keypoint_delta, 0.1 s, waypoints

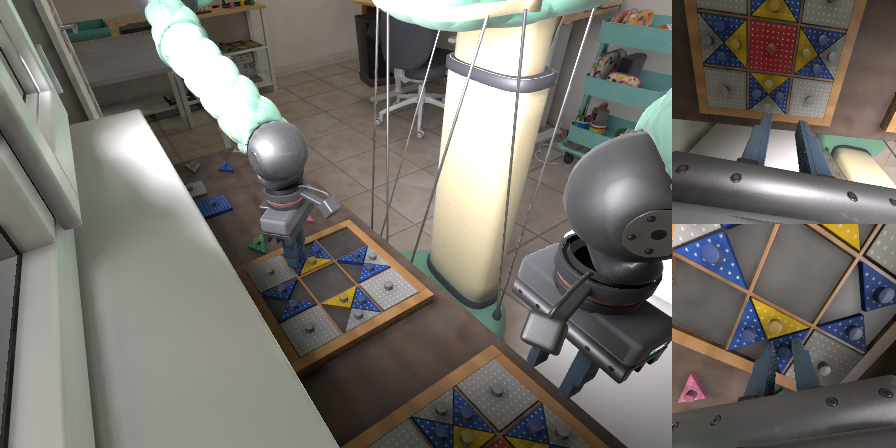R -104 468 528, 0 100 1, -30 0 -95, 19. L 197 371 227, 0 100 0, -43 -1 91, 28. Base. Camera 502, -4 60 80, 100 7 0

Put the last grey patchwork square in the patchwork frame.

R500496501499501498498501498 L500500500 B500500500
